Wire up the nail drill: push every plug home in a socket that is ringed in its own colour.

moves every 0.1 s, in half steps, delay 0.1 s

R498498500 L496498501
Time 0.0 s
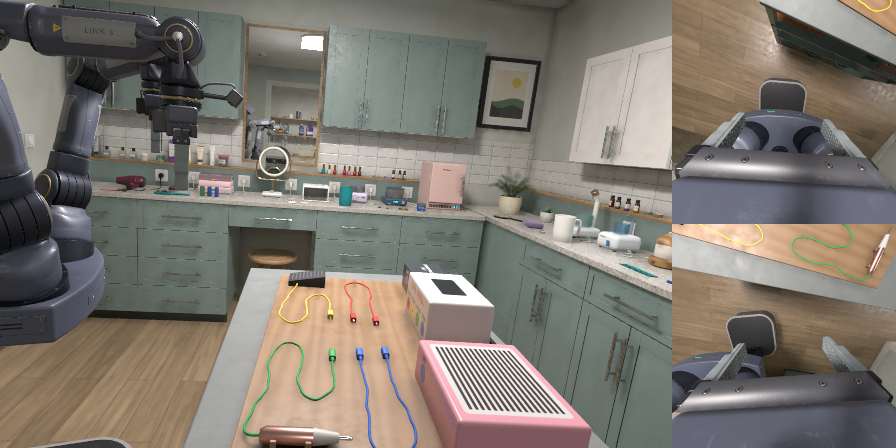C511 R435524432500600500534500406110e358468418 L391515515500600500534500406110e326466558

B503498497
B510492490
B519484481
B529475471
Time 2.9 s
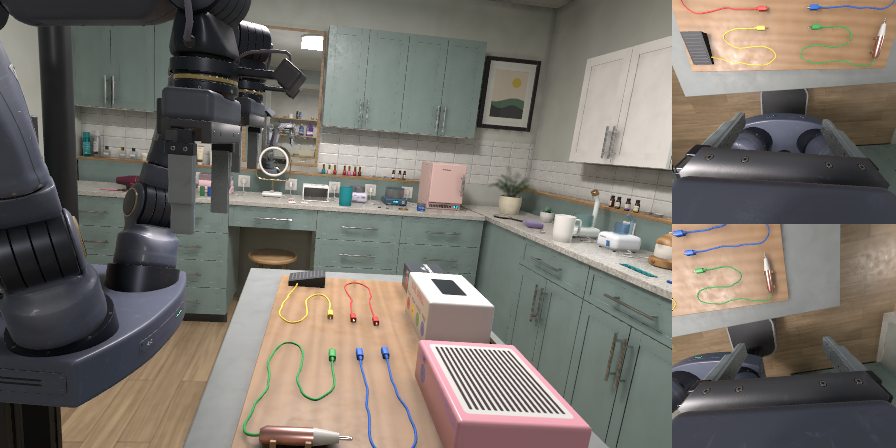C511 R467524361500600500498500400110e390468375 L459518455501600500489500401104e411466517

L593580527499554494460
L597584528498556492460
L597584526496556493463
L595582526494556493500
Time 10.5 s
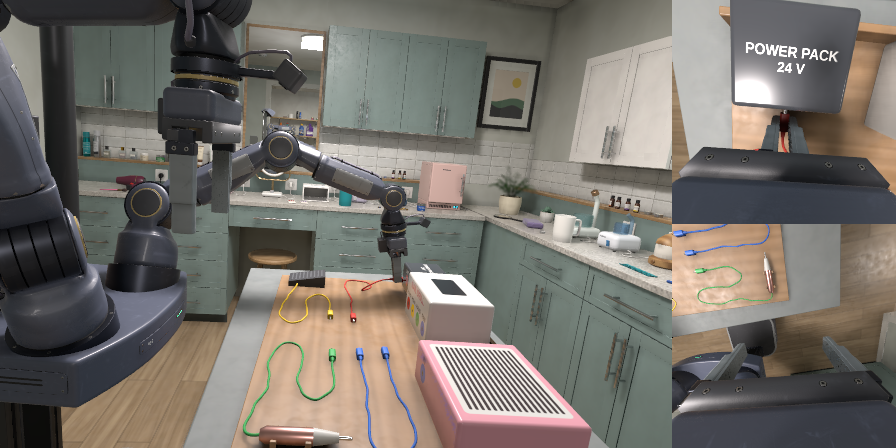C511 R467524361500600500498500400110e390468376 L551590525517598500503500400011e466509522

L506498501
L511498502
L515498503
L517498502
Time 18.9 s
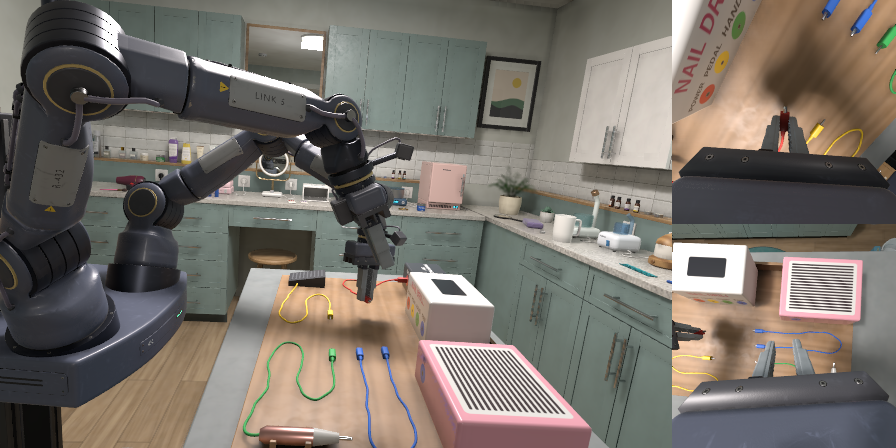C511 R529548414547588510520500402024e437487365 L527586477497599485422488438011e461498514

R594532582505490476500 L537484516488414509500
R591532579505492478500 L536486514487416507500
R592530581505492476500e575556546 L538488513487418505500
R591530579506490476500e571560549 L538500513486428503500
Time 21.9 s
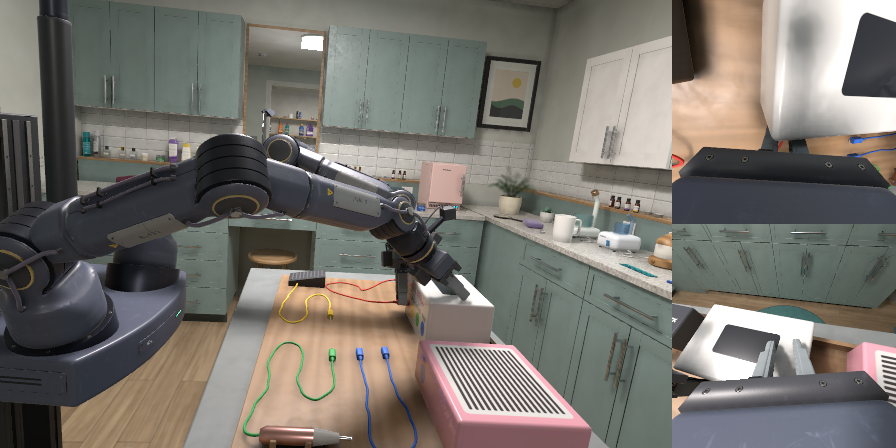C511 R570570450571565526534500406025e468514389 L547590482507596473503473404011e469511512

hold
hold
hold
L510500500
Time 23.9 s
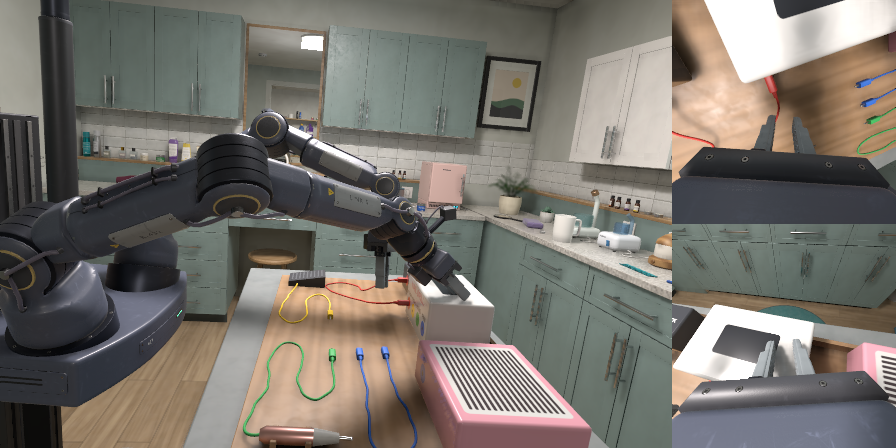C511 R570570450571565526534500406025e468514389 L533581483502597478456481412023e461499516

L427498489507582488500
L425498489505582486500
L427500489504580485500
L431502488503576485500
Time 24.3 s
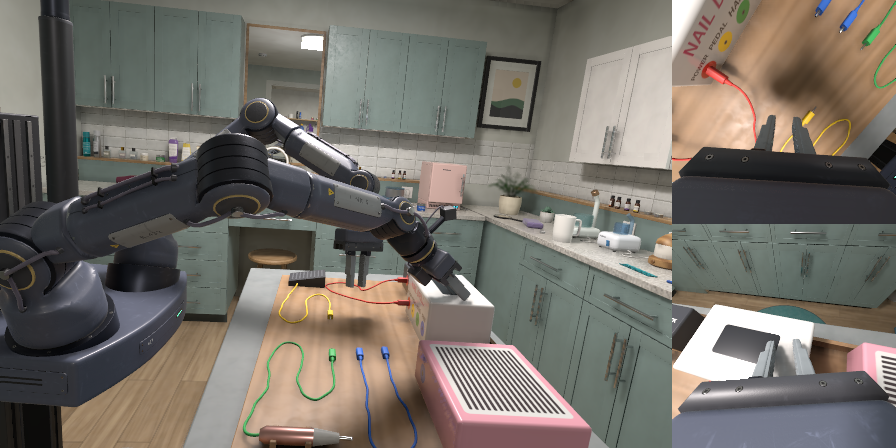C511 R570570450571565526534500406025e468514389 L517581480500598482413492452023e454491520

L437506486501572487500
L456518488498552492500
L475530490499528496500
L488524493500512498500
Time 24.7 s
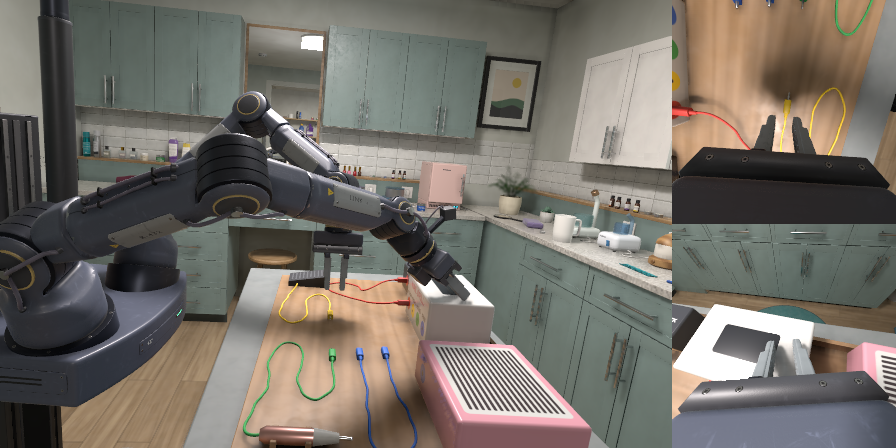C511 R570570450571565526534500406025e468514389 L506584478501598483400500494023e449487525

L495510495500504500500
hold
L500500500500500500500
hold
hold
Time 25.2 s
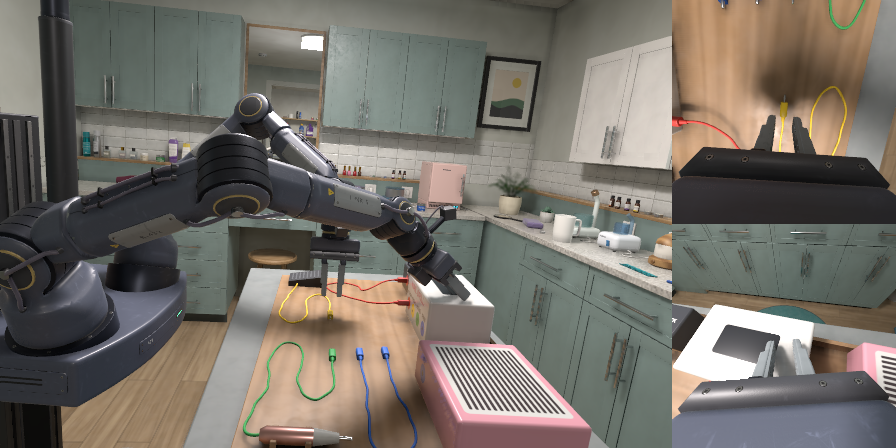C511 R570570450571565526534500406025e468514389 L506586477501598483400500498023e450488525

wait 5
L499524494
L500546490
L500554490
L500542492
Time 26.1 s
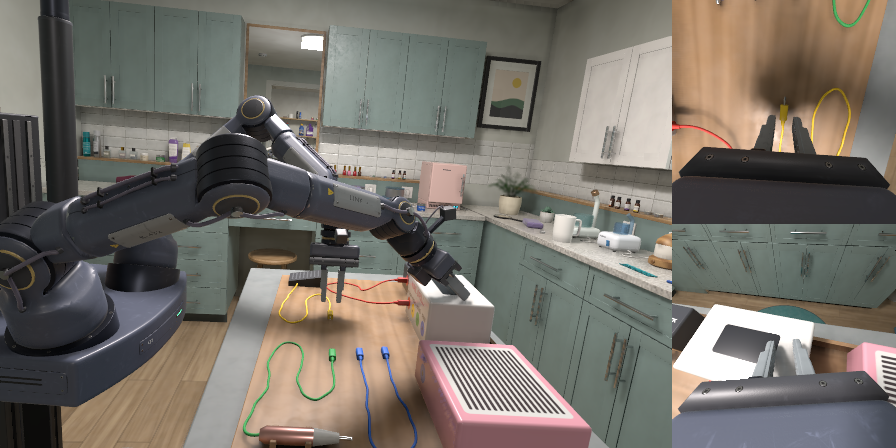C511 R570570450571565526534500406025e468514389 L506591476500598483400500498023e452490524

L499528494
L499512496
hold
hold
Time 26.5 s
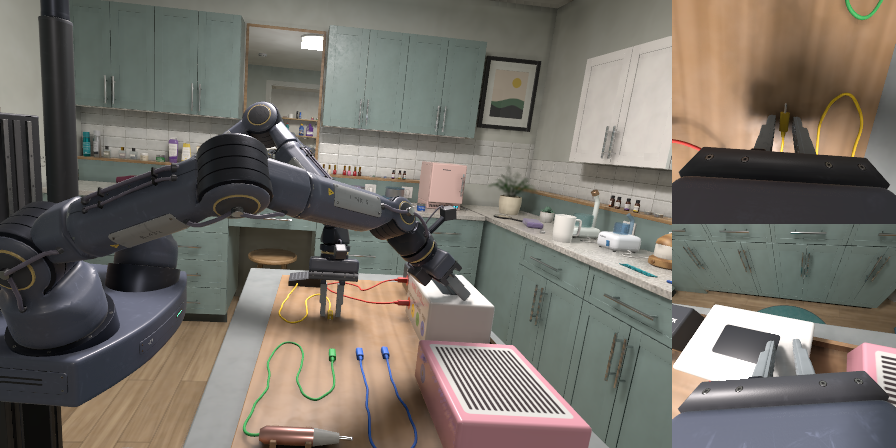C511 R570570450571565526534500406025e468514389 L506598475500598483400500497023e455493523

hold
L498500500500500500476
hold
hold
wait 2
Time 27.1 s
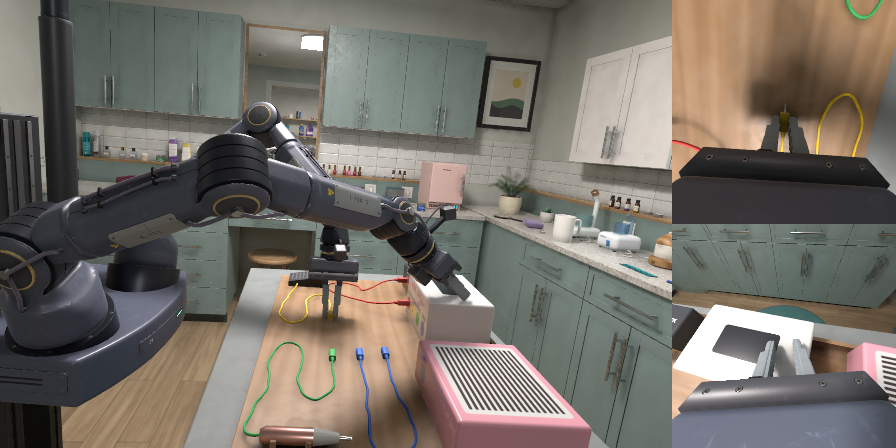C511 R570570450571565526534500406025e468514389 L506598475500598483400500497012e455493523

L500498500
L502486501500496500500
L505462505499492502500
L517450504498474507500
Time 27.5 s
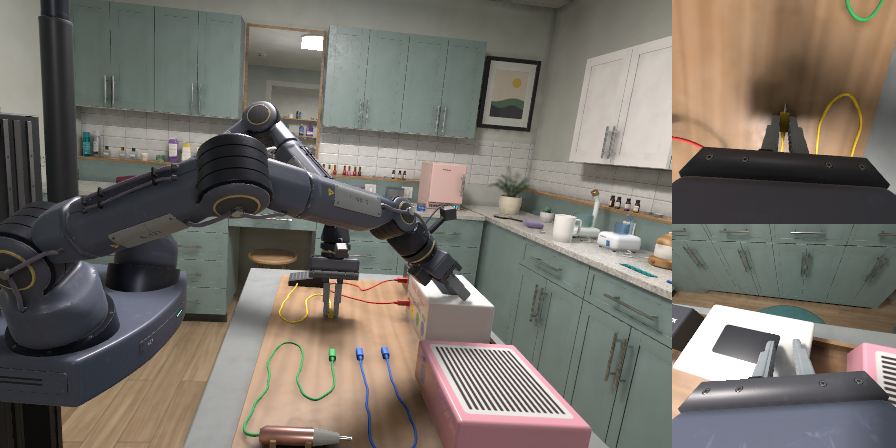C511 R570570450571565526534500406025e468514389 L506596475501598483400500496011e455492523

L535456500497450513500
L548470495496432517500
L551482492493426520500
L553484489490424517500
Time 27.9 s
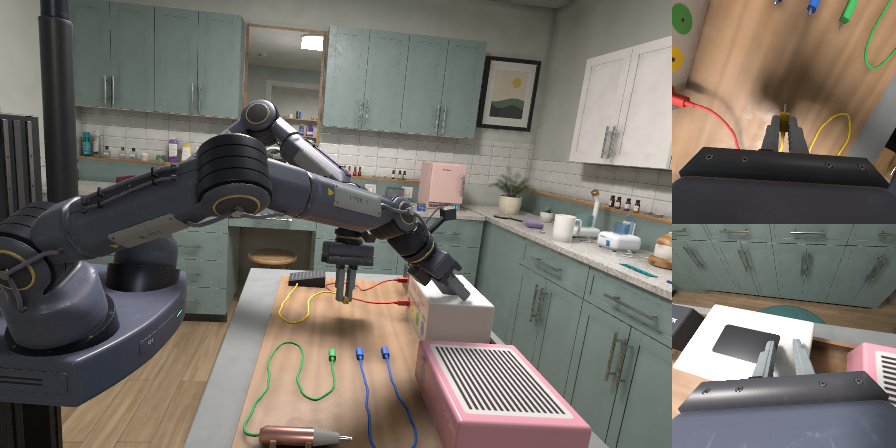C511 R570570450571565526534500406025e468514389 L515587475497598478413487453011e456493520

L555486489487426515500
L555486489484426512500
L557486488484424510500
L557484488483426508500
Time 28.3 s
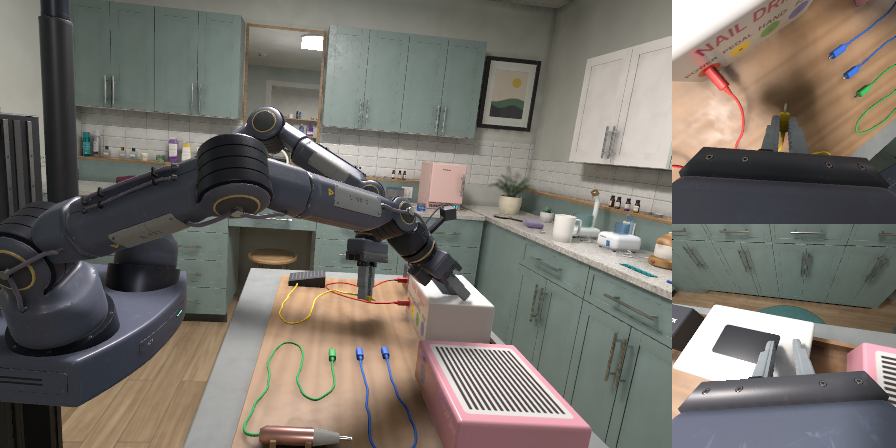C511 R570570450571565526534500406025e468514389 L526585473501595469446475420011e459496518

L555488489483430506500
L551498492483436504500
L550514494484446502500
R496498499 L540528496490462500500
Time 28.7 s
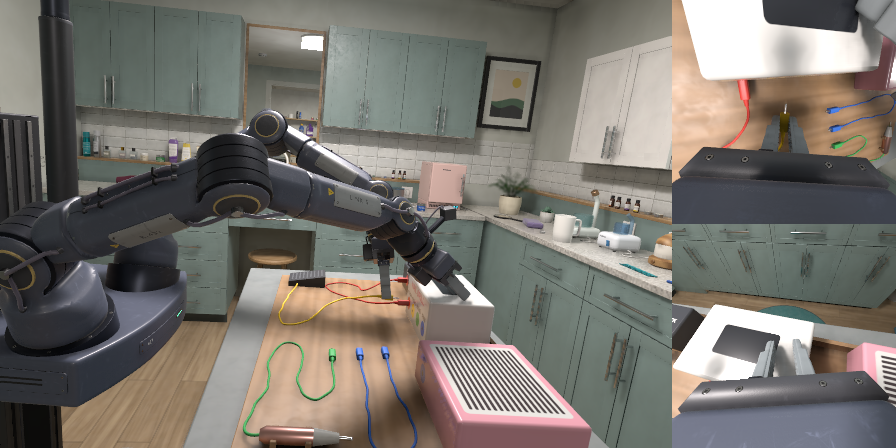C511 R570570450571565526534500406025e468514389 L539584470516591461495461408011e462499515

R498456499 L524538498496482499500
R498450500 L512530499
R496492499 L504512501
R495534497
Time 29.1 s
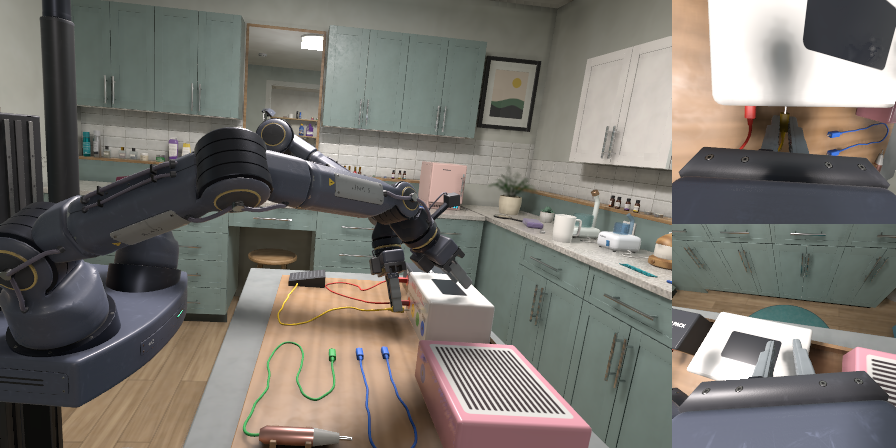C511 R570564451570567525534500406024e467512389 L543590470519590460503459409011e464502514

R499534496 L500498500
R498514500 L500500500
R498508500
R498506500
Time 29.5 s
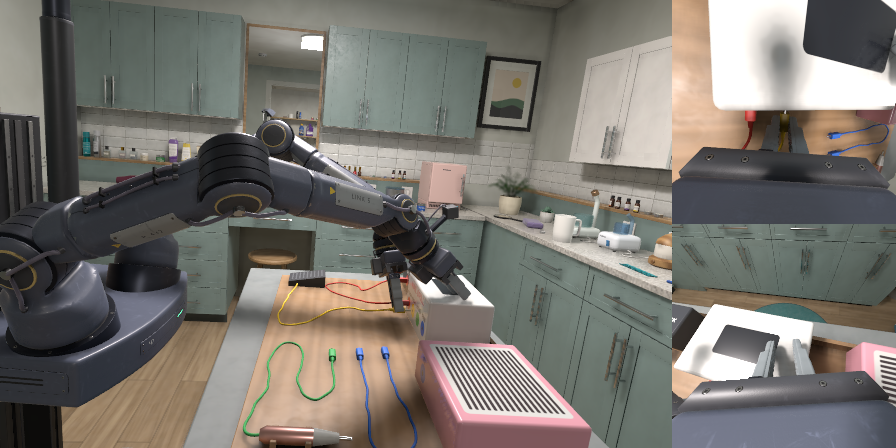C511 R570570450570567525534500406024e468514389 L544590470519590460502459409011e464503514

hold
hold
L498498500500500502500
hold
L498498499500500502500
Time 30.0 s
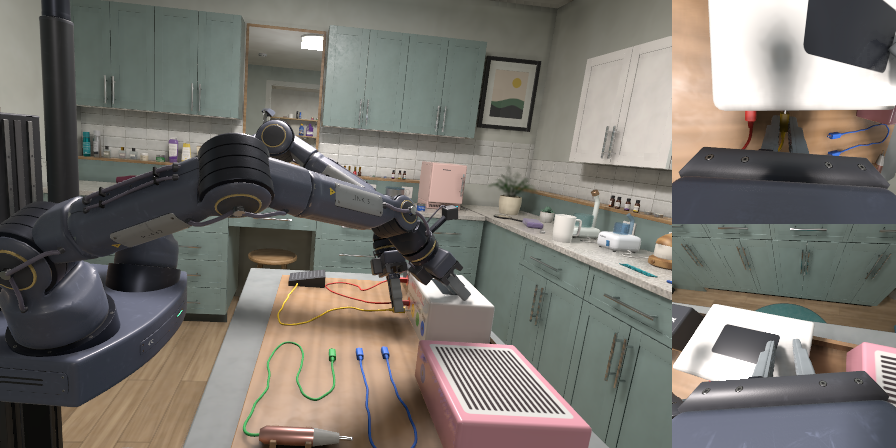C511 R570570450570567525534500406024e468514389 L544590470519590460502459409011e465503514

hold
hold
hold
R496504499
hold
